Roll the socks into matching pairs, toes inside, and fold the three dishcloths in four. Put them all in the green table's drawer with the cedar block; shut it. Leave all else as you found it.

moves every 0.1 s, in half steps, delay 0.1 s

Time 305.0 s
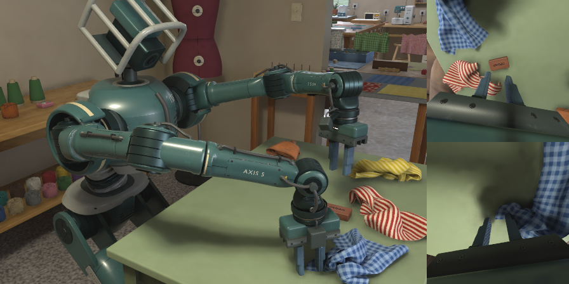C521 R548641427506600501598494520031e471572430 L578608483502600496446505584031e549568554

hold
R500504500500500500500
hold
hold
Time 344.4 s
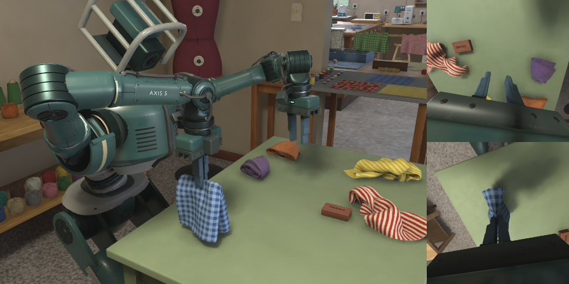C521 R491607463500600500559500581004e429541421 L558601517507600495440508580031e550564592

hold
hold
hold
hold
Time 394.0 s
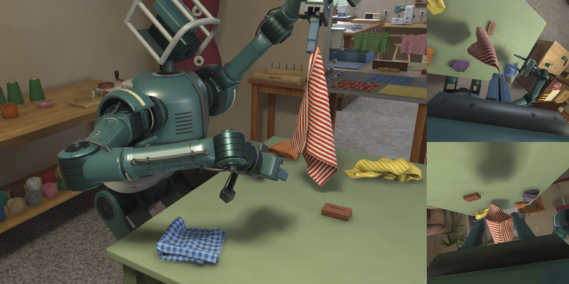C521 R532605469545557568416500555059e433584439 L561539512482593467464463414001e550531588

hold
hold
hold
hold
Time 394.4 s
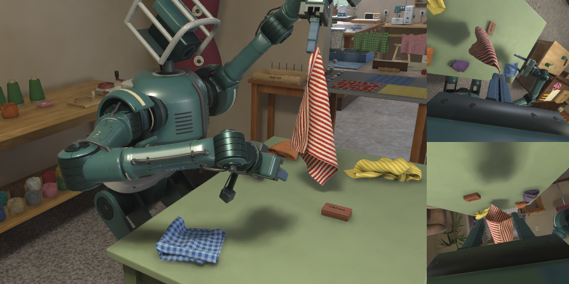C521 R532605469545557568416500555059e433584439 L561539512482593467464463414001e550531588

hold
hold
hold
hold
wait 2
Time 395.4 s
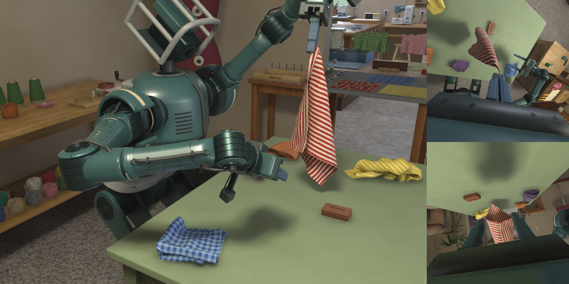C521 R532605469545557568416500555059e433584439 L561539512482593467464463414001e550531588

hold
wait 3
R513496513502492499497
R527490526506486498500
R538486535508482497497 L502500499
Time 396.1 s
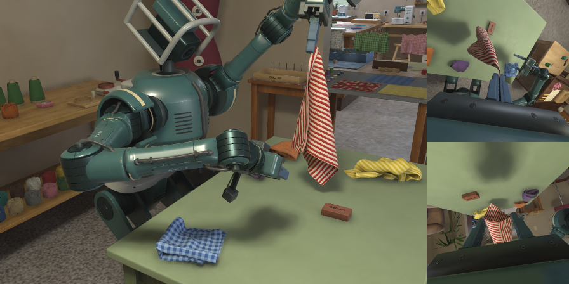C521 R535604472542556572414500550056e438584439 L560539512482593467464463414001e550531588

R544484538507484496495e560496504
R548482543505484497500e569494507
R550482546506484498497e574496511
R550484546508482497500
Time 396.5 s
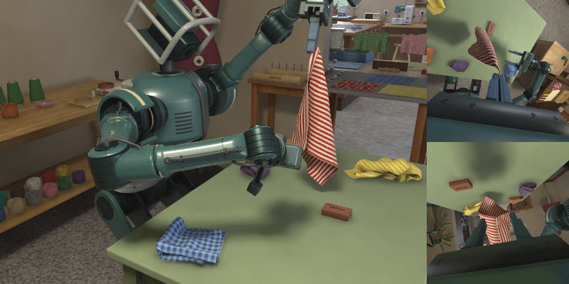C521 R545601481533551579408499539048e452583440 L561539512482593467464463414001e550531588

R547486546507482496500e571514517
R539490544507484496500e563520519
R531494540507486496496e551520519
R523500538505488497500
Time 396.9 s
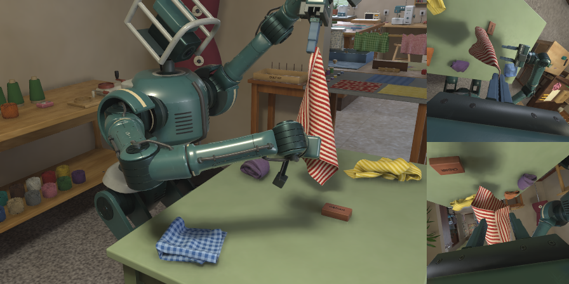C521 R553598490525546585404500528044e466587444 L561539512482593467464463414001e550531588

R517506537504492499500
R512514540503496501500
R508518541502496499497
R504520538502496499500
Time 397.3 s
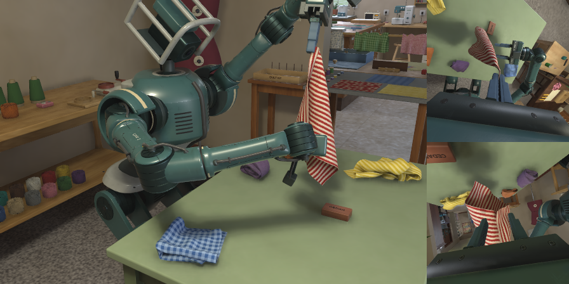C521 R556601498521544587403500523041e470589446 L561539512482593467464463414001e550531588

R502518535503496501500
R500514526503496501500
R499512517502496499500
R500506507
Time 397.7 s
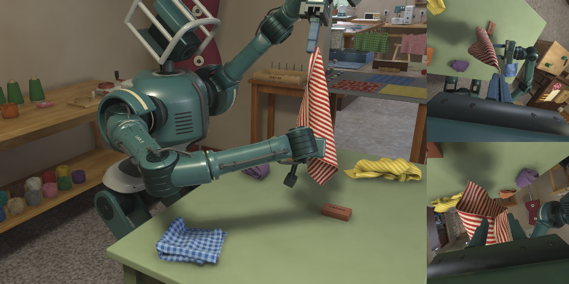C521 R556604504518543589402500520041e472592447 L561539512482593467464463414001e550531588

hold
hold
hold
hold
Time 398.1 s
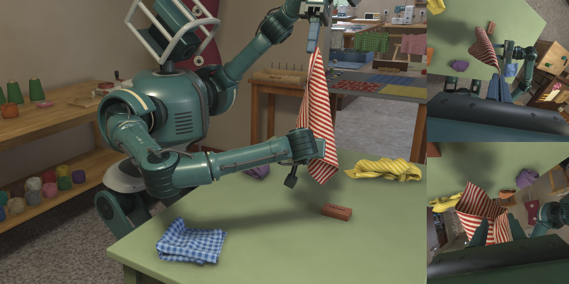C521 R556604504518543589402500520041e472592447 L561539512482593467464463414001e550531588

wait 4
R500496500500500500492
R500492500500500500460
R500494500500498500462
hold
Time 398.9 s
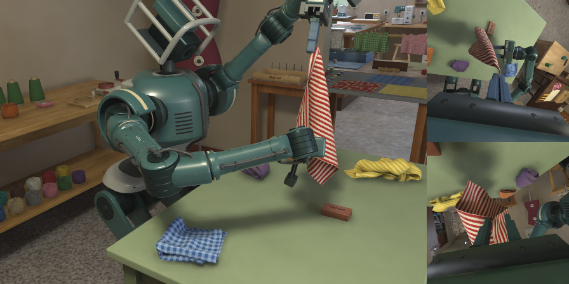C521 R556603504518543589402500519020e472591447 L561539512482593467464463414001e550531588

hold
hold
hold
hold
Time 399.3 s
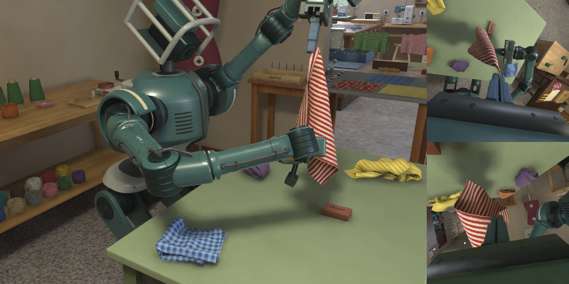C521 R556603504517543589402500519002e473591447 L561539512482593467464463414001e550531588

hold
hold
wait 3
R492496491494504502500 L498500501499492503500
R483492482485508503500 L497500502500486507500
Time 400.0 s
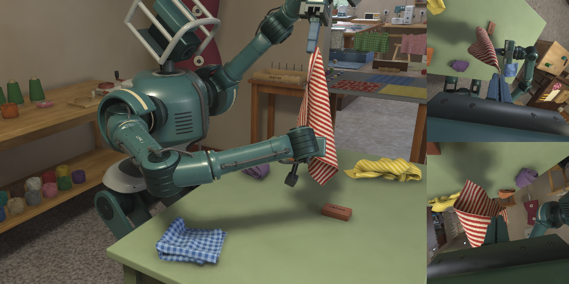C521 R556603504518544588402500520002e472591447 L561539512482593467466463414001e550531589

R476488475481510503500e469462482 L497498502499482510500
R474486472479508504500 L497500502498480511500e503496519
R471482467479508504500 L495500503498478511500
R467478464479508504500 L494498506499478510500
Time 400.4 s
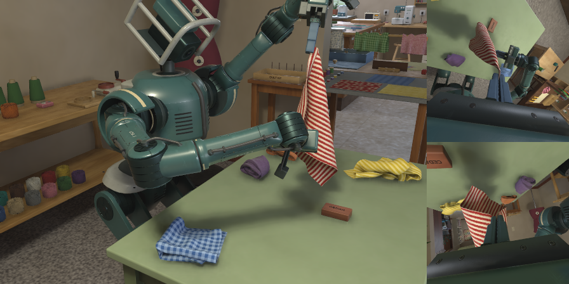C521 R550600497522557579404501526002e465583444 L560539513480591463482460410001e551530593

R465474461479510504500 L495500503499478510500
R464468459477510505500 L495502503498478511500
R462464460477510505500 L493500504499476513500
R462460460476510504500 L494498506499476513500
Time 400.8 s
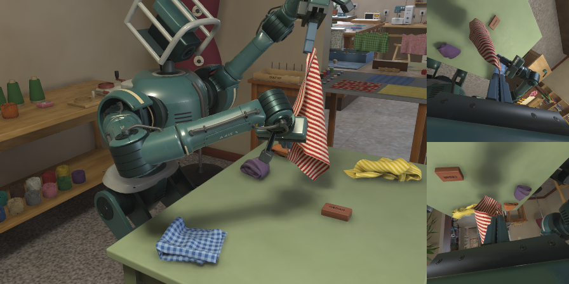C521 R543593489525570567406503533002e457576442 L558539514479589459500458409001e553530597

R462456460476510504500 L493500504499476513500
R463454462477510505500e472456502 L493504504499476513500
R463458462476510507500 L492510506499476513500
R463466462474510505500 L492516506501476512500
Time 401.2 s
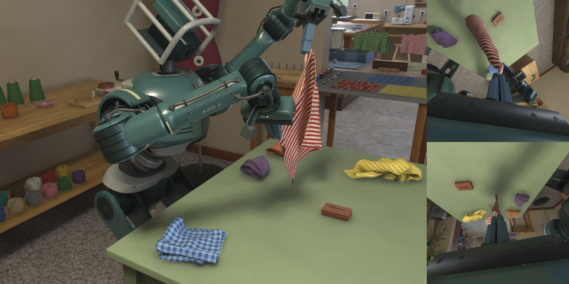C521 R535584480527581552408506539002e451568442 L557540515479586454520458411001e554530603

R464470464474510505500 L493524504501476512500
R466472467476510504500 L493530504499476513500
R470474472477510505500 L492536506498476511500
R472476475477510505500 L493538507498476511500
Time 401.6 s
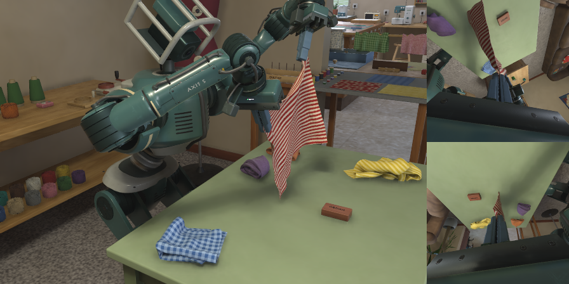C521 R528578473528590534411511545002e446563443 L555546516480584450539460417001e556531610

R475478480477510505500 L493538504499476513500
R476478482474510505500 L493538504499476513500
R481478486474510505500e493468512 L493536504501476512500
R485478491477510505500 L494534506501478512500
